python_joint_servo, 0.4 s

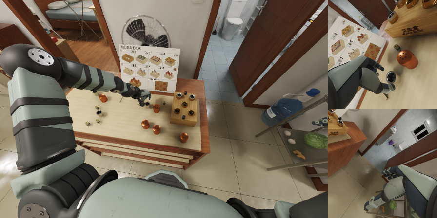R joints 157 1 -82 118 -66 -21 -30, 345 -460 288, 1 0 -100, 100 -4 1, 81, tips 13 -10 103, 18 89 104, 3 90 105, -11 90 102. L joints 129 30 18 106 7 6 -45, 548 207 68, 1 0 -100, -92 39 -1, 29, tips 12 -10 105, 12 -68 106, 5 -36 62, -9 -34 55. Torso joints 711. Base. Head 11 54. Camera 125 13 615, 57 11 -81, 19 -98 0
right.servo_j([2.735, 0.018, -1.426, 2.065, -1.159, -0.359, -0.527])
right.gripper.move(0.081)
right.move_thumb(0.013, -0.010, 0.103)
right.move_index(0.018, 0.089, 0.104)
right.move_middle(0.003, 0.090, 0.105)
right.move_ring(-0.011, 0.090, 0.102)
left.servo_j([2.251, 0.517, 0.306, 1.854, 0.129, 0.112, -0.786])
left.gripper.move(0.029)
left.move_thumb(0.012, -0.010, 0.105)
left.move_index(0.012, -0.068, 0.106)
left.move_middle(0.005, -0.036, 0.062)
left.move_ring(-0.009, -0.034, 0.055)
torso.move(0.711)
base.move(0.000, 0.000, 0.000)
head.move(0.187, 0.948)

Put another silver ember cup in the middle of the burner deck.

right.servo_j([2.735, 0.018, -1.427, 2.065, -1.159, -0.359, -0.528])
left.servo_j([2.188, 0.509, 0.306, 1.831, 0.099, 0.147, -0.800])
